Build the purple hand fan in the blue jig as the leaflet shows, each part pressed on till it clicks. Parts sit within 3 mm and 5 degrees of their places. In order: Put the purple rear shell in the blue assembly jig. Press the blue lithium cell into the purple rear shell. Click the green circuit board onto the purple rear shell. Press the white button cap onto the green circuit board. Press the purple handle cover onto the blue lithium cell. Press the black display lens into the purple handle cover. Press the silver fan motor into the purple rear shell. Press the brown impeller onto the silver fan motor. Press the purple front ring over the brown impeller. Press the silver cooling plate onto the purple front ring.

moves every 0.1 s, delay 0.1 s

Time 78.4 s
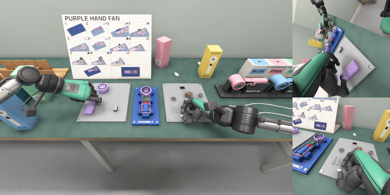C548 R538611325449586504503497600006t517532606i518562608m506543574r491541566l478539559e624539250 L440607339507592539400504508028t516483607i516423607m506457574r490460566l479461559e382563248 E500539

R498496499502498483500r499500500
R497498500502498479500e493495521
R497499499503498478500
R497499499503498478500
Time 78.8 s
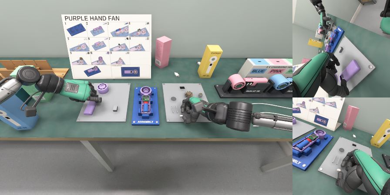C548 R538610325472596506499493600006t517532606i518562608m506543574r490540566l478539559e621538257 L440606339507592539400504508028t516483607i516423607m506457574r490460566l479461559e382563248 E500539

R497500499503499480500
R497500500503499484500
R497501499502499489500
hold
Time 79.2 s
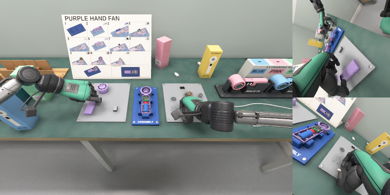C548 R538610325498599510495490599006t517532606i518562608m506543574r490540566l478539559e616539266 L440607339507592539400504508028t516483607i516423607m506457574r490460566l479461559e382563248 E500539

R500500499500500498500
hold
hold
hold
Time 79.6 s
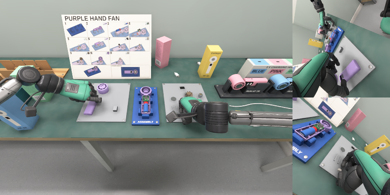C548 R538610325501599510495490599006t517532606i518562608m506543574r490540566l478539559e615539267 L440607339507592539400504508028t516483607i516423607m506457574r490460566l479461559e382563248 E500539

hold
hold
hold
hold
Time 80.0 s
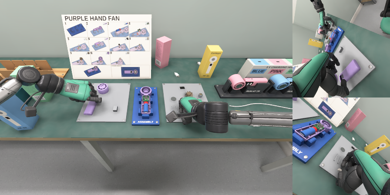C548 R537610325501599510495490599006t517532606i518562608m506543574r490540566l478539559e615539267 L440607339507592539400504508028t516483607i516423607m506457574r490460566l479461559e382563248 E500539

hold
hold
hold
hold
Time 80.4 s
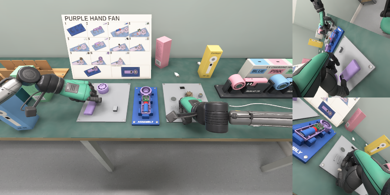C548 R537610325501599510495490599006t517532606i518562608m506543574r490540566l478539559e615539267 L440607339507592539400504508028t516483607i516423607m506457574r490460566l479461559e382563248 E500539

hold
hold
hold
R499501501501498500500
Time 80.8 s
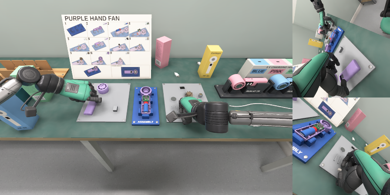C548 R538610325501599510495490599006t517532606i518562608m506543574r490540566l478539559e615539267 L440607339507592539400504508028t516483607i516423607m506457574r490460566l479461559e382563248 E500539

R499503502501497500500t500503500i500496499
R499504501t501505500i501494499
R500503500
Rt500502500i500495500
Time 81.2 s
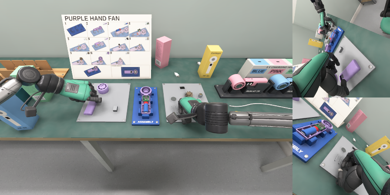C548 R537612325501599511492489599000t518535606i519558608m506543574r490540566l478539559e615539267 L440607339507592539400504508028t516483607i516423607m506457574r490460566l479461559e382563248 E500539

Rt500501500i500495500
Rt500501500
Rt500498499i500499499
Rt500501498i500498498m500500499r500500498l501500499
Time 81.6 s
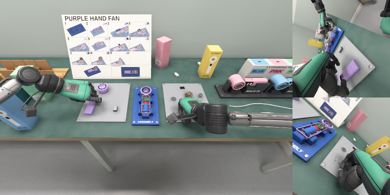C548 R537612325501599511492489599000t518536607i519554608m506543574r490540566l478539559e615539267 L440607339507592539400504508028t516483607i516423607m506457574r490460566l479461559e382563248 E500539

Rt501504497i501496497m500500497r500500497l501500497
Rr500500497
Rt501505498i501496498m500500497r500500497l501500497
R500499500t500505498m500500497r500500497
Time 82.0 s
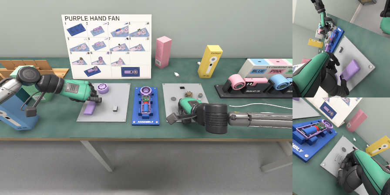C548 R537612325501599511492489599000t518536605i519554607m506543571r490540563l479539557e615539267 L440607339507592539400504508028t516483607i516423607m506456574r490460566l479461559e382563248 E500539

R500495500m500500497r500500497l500500498
R500489500i500495498m500500497r500500497l500500498
R499478500e502489499
R495471502i501495498m500500497r500501497l500501498e499486503
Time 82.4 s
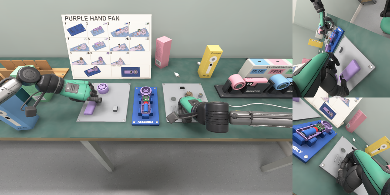C548 R537609325501599511492489599000t518536606i519554608m506544567r490540560l479540554e616537266 L440607339507592539400504508028t516483607i516423607m506457574r490460566l479461559e382563248 E500539

R479474509500501500500
R462483517500504499500m500500497l500501498
R452492522500507499500
R449498523500508500500m500501498r500501499l500501499e447501546
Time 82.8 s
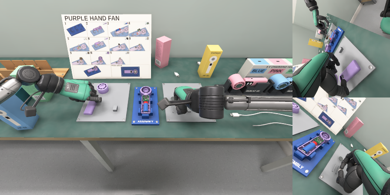C548 R526599330502599511496489599000t518536606i519554608m506544564r490541557l478541552e604535280 L440606339507592539400504508028t516483607i516423607m506457574r490460566l479461559e382563248 E500539

R450499522500508500500
R455499520501506500500
R465500514501504500500r499502499
R476500510
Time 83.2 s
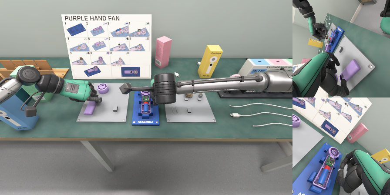C548 R506599339503599511506489599000t518536606i519554608m506545563r490542556l478542551e584537293 L440607339507592539400504508028t516483607i516423607m506457574r490460566l479461559e382563248 E500539

R488499505
R497499501500500501500
hold
R501500500
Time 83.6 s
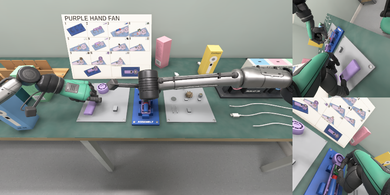C548 R501599341503599511508489599000t518536606i519554608m506545563r490543556l478542551e581538294 L440607339507592539400504508028t516483607i516423607m506456574r490460566l479461559e382563248 E500539

hold
R500501500502501500500
R500502500504502499500
R500502499506504499500e494500502
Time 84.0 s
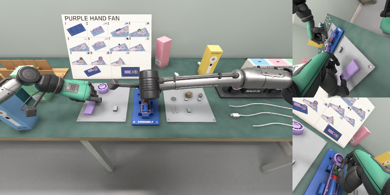C548 R501599341503599513509487599000t518536606i519554608m506545563r490543556l478542551e580538294 L440607339507592539400504508028t516483607i516423607m506456574r490460566l479461559e382563248 E500539

R500502499508505499500
R500502500507505499500
R500504500505504499500
R500504500
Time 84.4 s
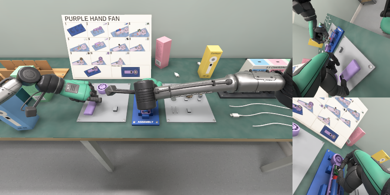C548 R501600342505597522515477596000t518536606i519554608m506545563r490543556l478542551e577539295 L440607339507592539400504508028t516483607i516423607m506456574r490460566l479461559e382563248 E500539

R500504500
R500503500
hold
hold
